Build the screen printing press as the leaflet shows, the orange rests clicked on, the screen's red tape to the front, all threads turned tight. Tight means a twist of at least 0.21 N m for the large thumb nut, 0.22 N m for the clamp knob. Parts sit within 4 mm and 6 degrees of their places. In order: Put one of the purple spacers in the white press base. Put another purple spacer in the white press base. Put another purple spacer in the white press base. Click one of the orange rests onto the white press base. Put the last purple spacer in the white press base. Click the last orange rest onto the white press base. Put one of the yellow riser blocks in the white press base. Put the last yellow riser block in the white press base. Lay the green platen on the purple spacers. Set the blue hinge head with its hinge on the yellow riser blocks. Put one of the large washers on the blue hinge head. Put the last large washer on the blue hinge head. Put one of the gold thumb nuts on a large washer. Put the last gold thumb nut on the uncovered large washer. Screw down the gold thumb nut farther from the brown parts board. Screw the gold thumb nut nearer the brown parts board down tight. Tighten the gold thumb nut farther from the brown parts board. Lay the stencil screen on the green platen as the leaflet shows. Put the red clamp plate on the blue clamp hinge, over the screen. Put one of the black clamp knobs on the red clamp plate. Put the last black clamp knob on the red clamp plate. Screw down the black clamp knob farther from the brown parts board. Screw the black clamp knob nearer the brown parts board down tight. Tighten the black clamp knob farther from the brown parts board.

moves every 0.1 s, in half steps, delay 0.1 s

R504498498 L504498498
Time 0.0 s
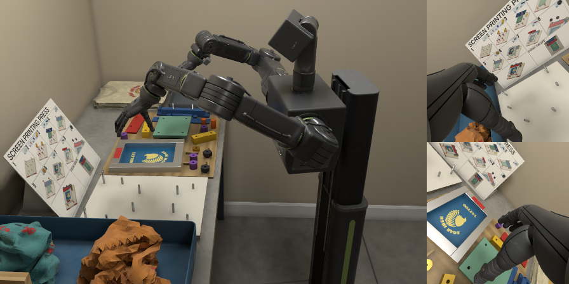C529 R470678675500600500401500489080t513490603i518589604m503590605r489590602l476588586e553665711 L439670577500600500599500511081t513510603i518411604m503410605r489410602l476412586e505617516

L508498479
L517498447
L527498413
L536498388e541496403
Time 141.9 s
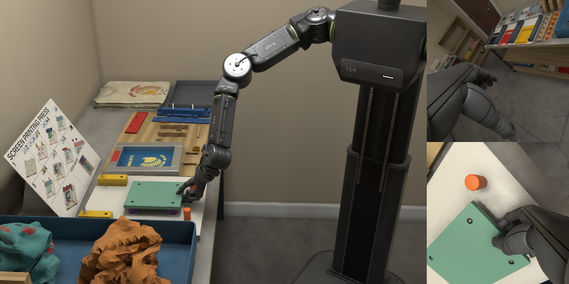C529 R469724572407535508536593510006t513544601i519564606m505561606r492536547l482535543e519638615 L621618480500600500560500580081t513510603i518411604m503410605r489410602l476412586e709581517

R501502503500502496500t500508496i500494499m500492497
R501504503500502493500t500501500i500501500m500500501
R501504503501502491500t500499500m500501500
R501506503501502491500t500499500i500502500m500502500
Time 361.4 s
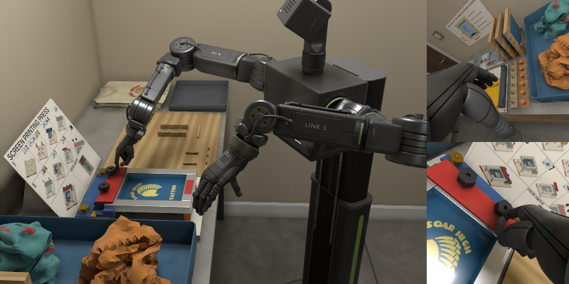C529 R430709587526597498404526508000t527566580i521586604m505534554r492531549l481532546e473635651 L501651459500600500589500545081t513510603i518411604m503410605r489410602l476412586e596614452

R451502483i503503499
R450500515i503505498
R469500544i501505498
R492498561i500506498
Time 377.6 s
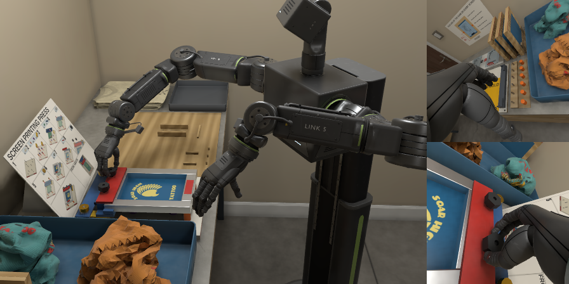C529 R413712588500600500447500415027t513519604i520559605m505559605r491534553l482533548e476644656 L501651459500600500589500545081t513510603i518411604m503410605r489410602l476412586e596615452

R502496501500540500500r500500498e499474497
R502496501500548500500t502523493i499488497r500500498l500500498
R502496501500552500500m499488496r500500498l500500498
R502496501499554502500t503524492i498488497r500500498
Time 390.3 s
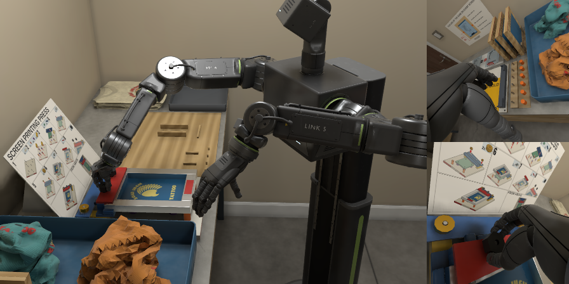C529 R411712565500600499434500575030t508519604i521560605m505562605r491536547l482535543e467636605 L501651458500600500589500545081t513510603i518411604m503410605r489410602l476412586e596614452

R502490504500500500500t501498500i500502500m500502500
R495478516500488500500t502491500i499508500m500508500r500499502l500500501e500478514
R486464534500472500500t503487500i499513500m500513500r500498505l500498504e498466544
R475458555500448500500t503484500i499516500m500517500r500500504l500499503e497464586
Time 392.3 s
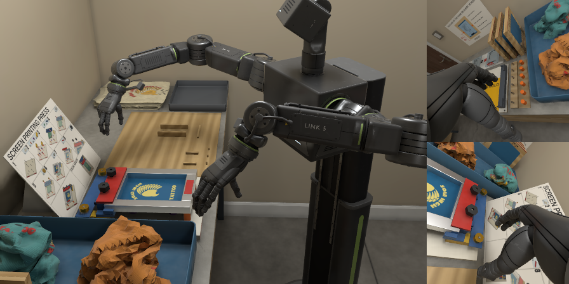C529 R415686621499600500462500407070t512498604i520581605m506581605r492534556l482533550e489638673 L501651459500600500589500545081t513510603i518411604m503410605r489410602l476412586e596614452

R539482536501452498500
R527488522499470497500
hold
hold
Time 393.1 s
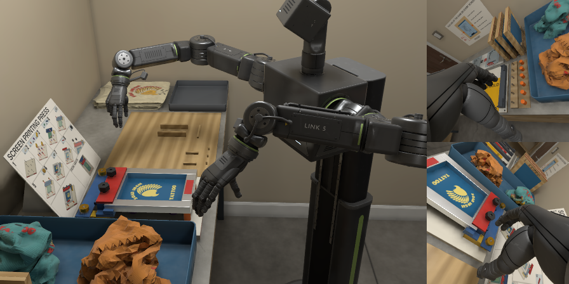C529 R420684626500600499484499401070t512498604i520581605m506581605r492534556l482533550e491639674 L501651459500600500589500545081t513510603i518411604m503410605r489410602l476412586e596614452

hold
hold
hold
hold
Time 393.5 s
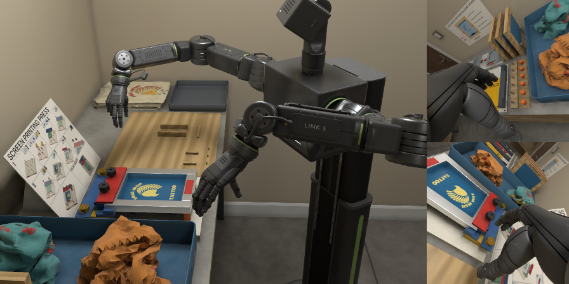C529 R420684626500600499484499401070t512498604i520581605m506581605r492534556l482533550e491639674 L501651459500600500589500545081t513510603i518411604m503410605r489410602l476412586e596614452

R504500500
hold
hold
R503498499
done
